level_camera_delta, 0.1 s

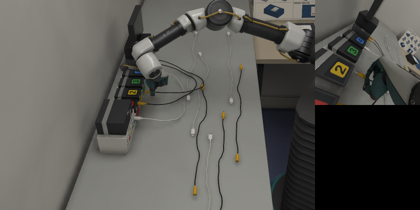R -87 926 1265, -4 100 1, 21 0 98, 0, tips 17 35 107, 19 49 108, 7 45 63, -10 43 56, -22 42 51. Base. Camera 1815, -5 62 79, 100 8 0

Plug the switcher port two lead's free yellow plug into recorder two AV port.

R497500500500500500501t503516490i504485488m500500500r500500500l500500500 B500500500
